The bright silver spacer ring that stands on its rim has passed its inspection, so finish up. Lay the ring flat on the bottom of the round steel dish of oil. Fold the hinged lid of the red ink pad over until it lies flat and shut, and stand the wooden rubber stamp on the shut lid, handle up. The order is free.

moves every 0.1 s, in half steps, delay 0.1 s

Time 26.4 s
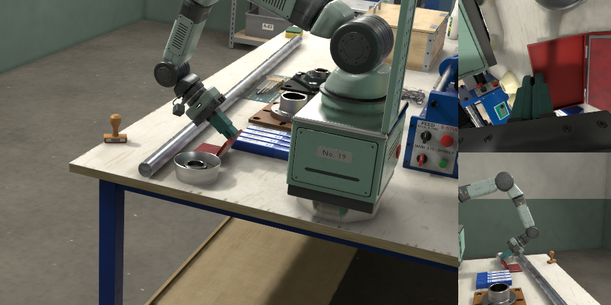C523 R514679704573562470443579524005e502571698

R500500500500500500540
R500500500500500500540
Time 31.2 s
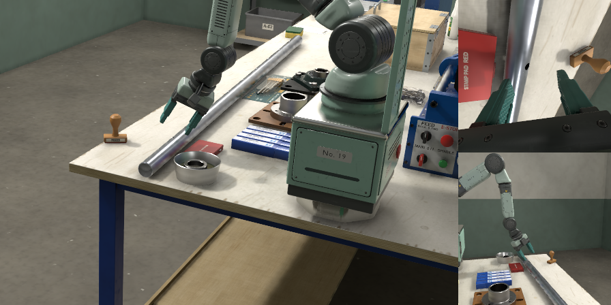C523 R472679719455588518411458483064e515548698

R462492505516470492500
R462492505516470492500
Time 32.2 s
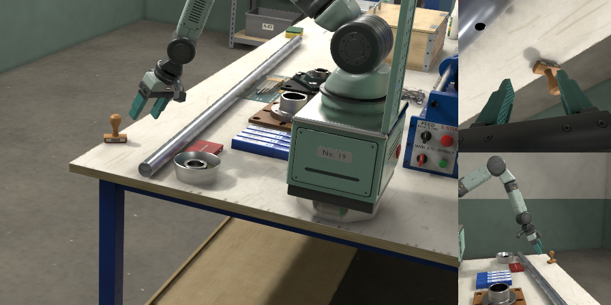C523 R451675721458589519436486425064e509551691

R463492507514470493500
R466492503514474493500
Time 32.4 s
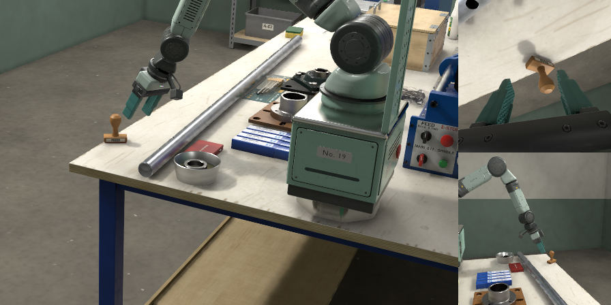C523 R447674722459589519445492417064e509552692

R474494502511480495500
R483496502507486496500
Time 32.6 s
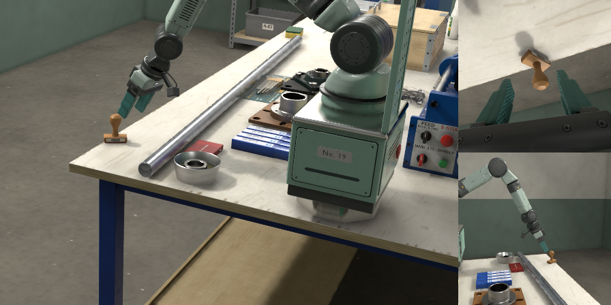C523 R443673722459589519453497412064e508553692

R490498503504492500500
hold
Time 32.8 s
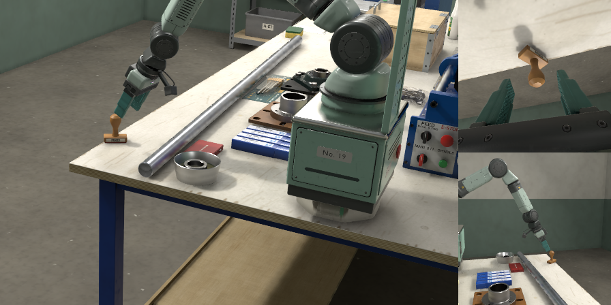C523 R442673723459589520457500410064e508553692

R500500500500500500500
hold
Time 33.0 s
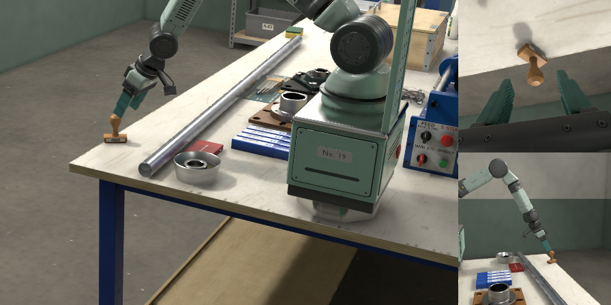C523 R442673723459589520457500410064e508553692

hold
R487516506500500500485
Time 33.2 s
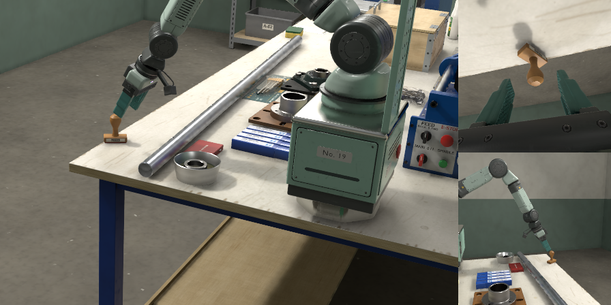C523 R442673723459589520457500410064e508553692

R472530511
R469538513
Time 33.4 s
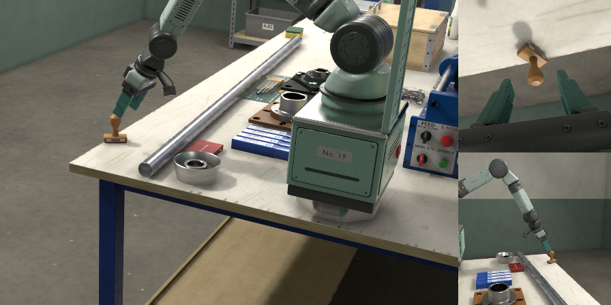C523 R440675724459589520457500410063e506557694

R469538515
R477536511
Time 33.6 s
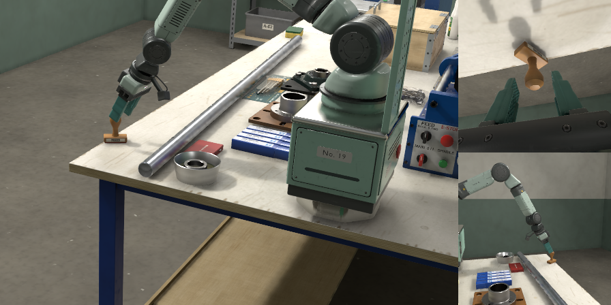C523 R436679725459589519457500410049e504562696

R484528508
R493514504
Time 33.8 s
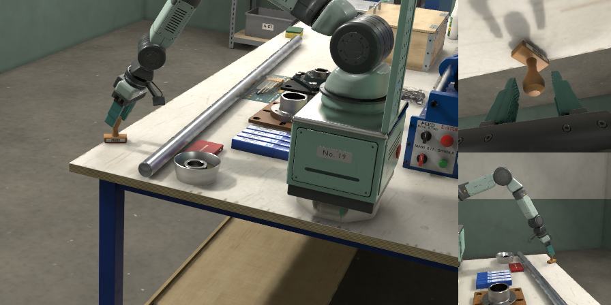C523 R434683726459589519457500410049e503566697

hold
hold
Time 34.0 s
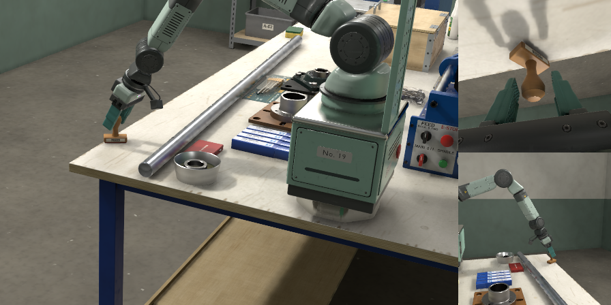C523 R433684727459589520457500410049e503567697

hold
R500500500500500500460
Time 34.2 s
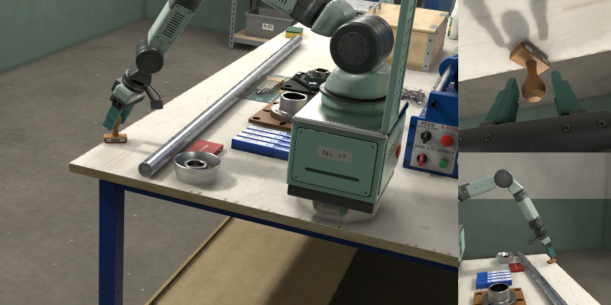C523 R433684727459589520457500410049e503566697

R500500500500500500460
R500500500500500500460
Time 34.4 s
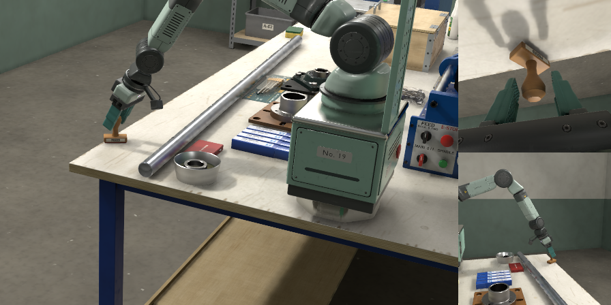C523 R433684727459589520457500410049e503566697

R500500500500500500460
R500500500500500500470
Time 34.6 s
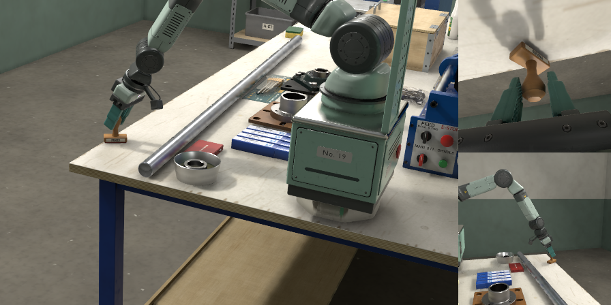C523 R433684727459589520457500410030e503566697

hold
R502484499500502500500
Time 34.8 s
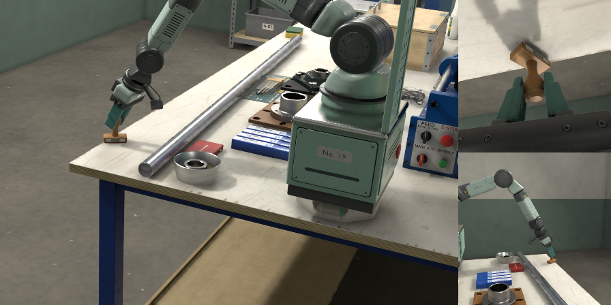C523 R433684727459589520457500410029e503566697

R506454499
R529436495500504500500
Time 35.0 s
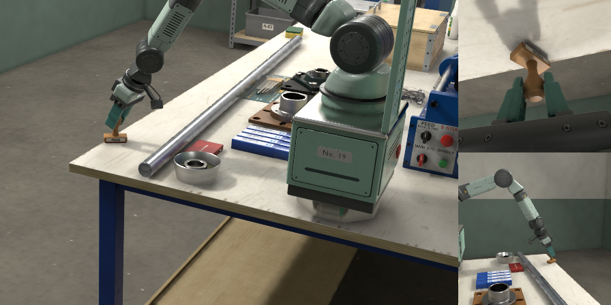C523 R434681726459589520456500410029e504563696

R565438486500506500500
R589452481500506500500
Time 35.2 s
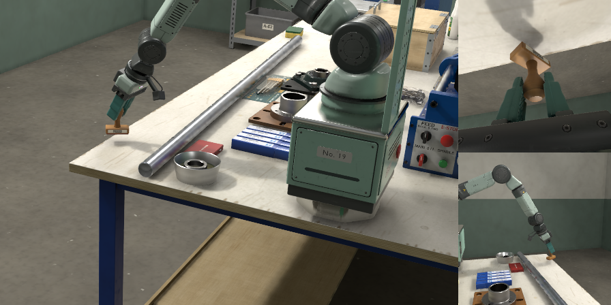C523 R438674726459589521455500411029e508554693

R599464480499506498500
R605474478499506498500
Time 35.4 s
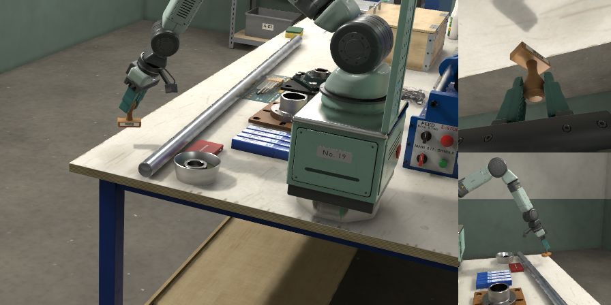C523 R448669724459589522453500412029e511547688

R608484476500506500500e518454446
R605496478500506500500e508470449
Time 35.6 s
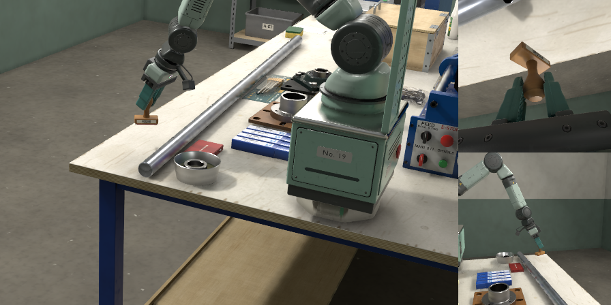C523 R460667721460589522451500413029e514541683

R609506478499506498500
R605514478499506498500
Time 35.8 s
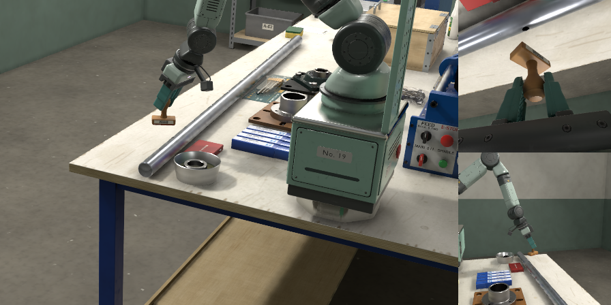C523 R472666718460589523449500414029e514539678

R597520479500506500500
R577526484502506499500
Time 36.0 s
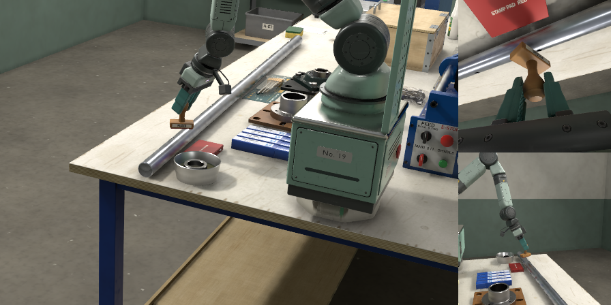C523 R483668716461589524447500415029e513539676

R551530491
R525524497
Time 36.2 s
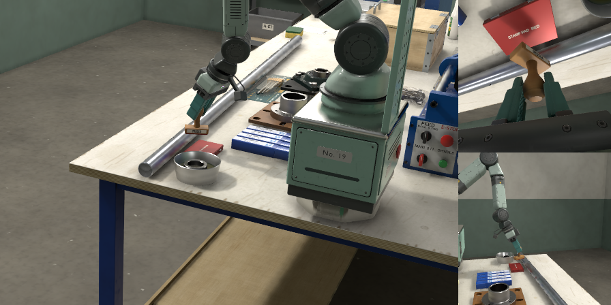C523 R491671714462589525445500416029e511542676

R508512498
hold
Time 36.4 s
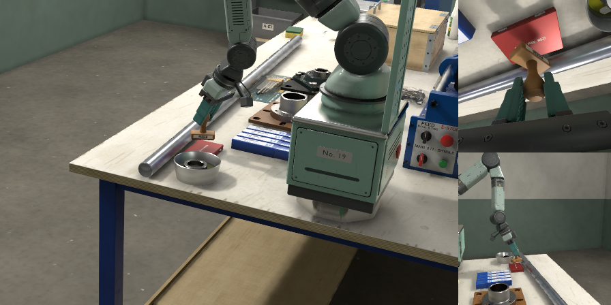C523 R493674714462589525445500416029e510543676

hold
R500500500
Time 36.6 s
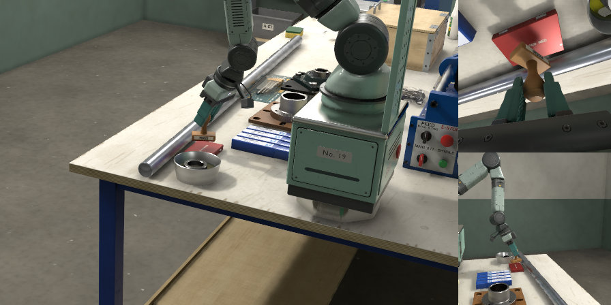C523 R493674714462589525445500416029e510543676

R500508500
R501526497
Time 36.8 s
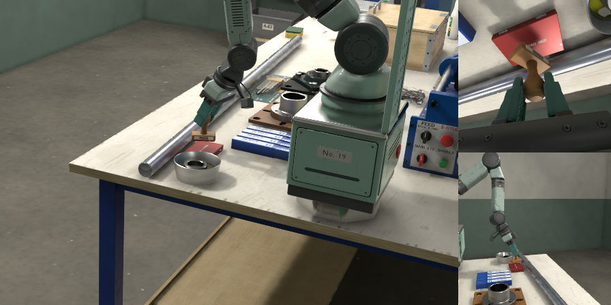C523 R493674714462589525445500416029e509544676

R500532496
R499526498
